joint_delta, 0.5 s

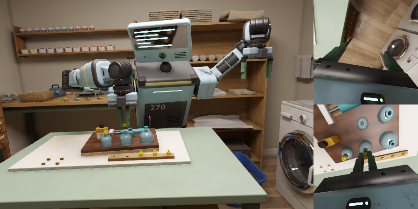R joints 141 48 -95 100 -76 97 -118, 519 -258 123, 0 0 -100, 18 98 1, 13. L joints 3 137 48 87 129 -98 30, 493 331 281, 0 0 -100, 0 100 0, 110. Torso joints 329. Base. Camera 1310 -259 344, -97 16 -19, 17 98 -4

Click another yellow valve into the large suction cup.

R496501499501496496500487 B500500500
